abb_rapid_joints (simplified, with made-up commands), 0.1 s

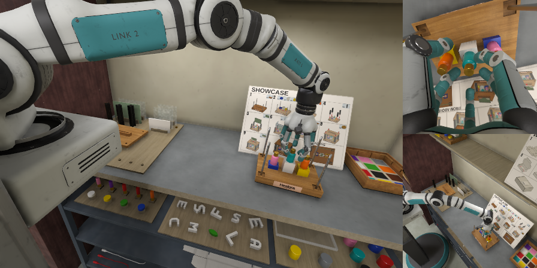R joints 49 70 45 -2 65 -67, 531 -560 128, -2 -2 -100, 95 32 -2, 76, tips 0 -53 147, 24 -8 149, 15 20 149, -35 48 147, -24 -8 149. Torso joints 824. Base. Camera -138 -354 486, 87 19 -46, 25 -97 6
MoveAbsJ [49.4,70.1,44.7,-1.6,64.9,-67.3], v10, fine, tool0;
g_MoveTo 75.9;
Set_thumb [0.0,-53.4,147.0];
Set_index [23.8,-8.0,149.2];
Set_middle [14.7,20.4,148.9];
Set_ring [-34.7,48.1,146.6];
Set_little [-24.0,-7.9,149.4];
Set_torso [824.0];
Set_base [0.0,0.0,0.0];

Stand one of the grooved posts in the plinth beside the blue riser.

MoveAbsJ [49.5,69.9,44.9,-1.6,64.8,-67.3], v10, fine, tool0;
g_MoveTo 75.5;
Set_thumb [0.0,-51.4,147.0];
Set_index [27.5,-8.9,146.8];
Set_middle [17.5,24.1,146.5];
Set_ring [-33.7,46.1,146.6];
Set_little [-27.6,-8.9,147.0];
Set_base [0.0,0.1,0.0];
